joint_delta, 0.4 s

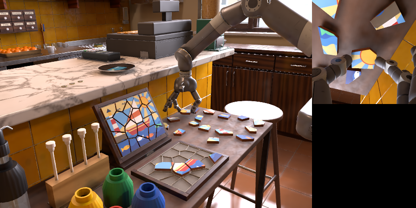R joints 3 50 2 79 -21 58 -32, 715 -35 39, 2 -5 -100, 95 32 0, 48, tips 0 -37 175, 30 102 173, 0 34 178, -30 97 175. Torso joints 708. Base. Camera -15 1039 517, 62 -71 -33, -76 -65 -3

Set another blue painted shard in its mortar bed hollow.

R528436537604489443404485t500505499i500496502m500492498r500498501 B500500500
